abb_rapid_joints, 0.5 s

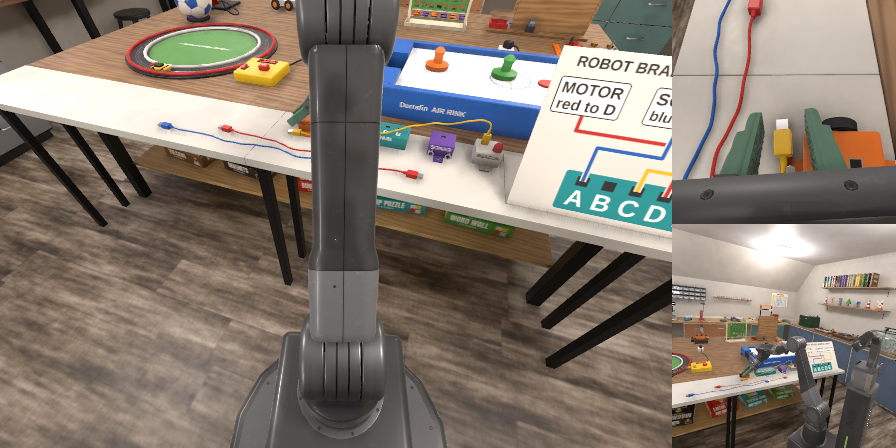R joints -2 37 65 50 72 89, 645 140 51, 16 73 -66, 98 -20 1, 33. Torso joints 138. Base. Camera -91 3 457, 66 3 -75, 4 -100 0
MoveAbsJ [-1.8,36.9,65.3,50.2,71.7,89.1], vmax, fine, tool0;
g_MoveTo 33.4;
Set_torso [138.0];
Set_base [0.0,0.0,0.0];

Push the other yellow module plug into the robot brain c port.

MoveAbsJ [-1.0,36.4,67.1,53.5,68.9,85.1], vmax, fine, tool0;
g_MoveTo 24.0;
Set_torso [136.1];
Set_base [0.0,0.0,-0.1];
